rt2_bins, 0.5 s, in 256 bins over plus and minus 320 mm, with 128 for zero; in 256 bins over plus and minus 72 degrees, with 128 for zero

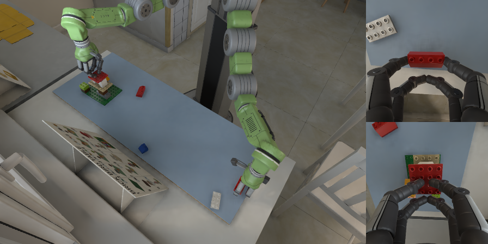R 626 -63 165, -4 0 -100, 92 39 -3, 7, tips 18 -12 147, 18 11 146, -18 6 144, -18 -6 144. L 346 699 56, 0 0 -100, -92 -39 0, 56, tips 19 34 146, 18 -38 146, -18 -6 140, -18 4 139. Base. Camera 768 812 919, -36 -46 -81, -83 55 6

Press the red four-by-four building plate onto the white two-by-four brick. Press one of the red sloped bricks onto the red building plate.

0 128 128 123 128 128 128 255 128 129 128 128 127 127 128 127 127 128 129 127 128 128 128 128 128 128 170 128 128 128 128 128 128 128 128 128 128 128 128 128 128 128
